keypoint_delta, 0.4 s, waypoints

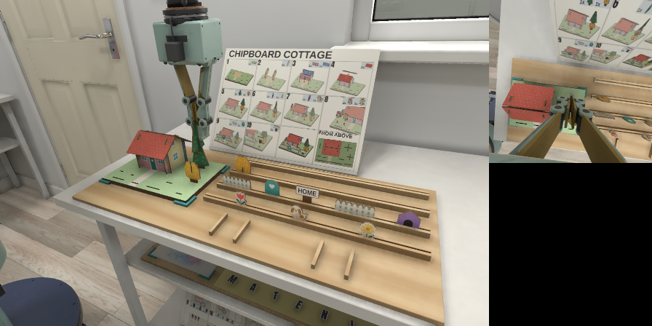R -123 265 675, -1 100 0, 89 1 -46, 2. Base. Camera 382, -3 47 88, 100 6 0

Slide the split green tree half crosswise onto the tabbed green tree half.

R500505500504500498496500502 B500500500
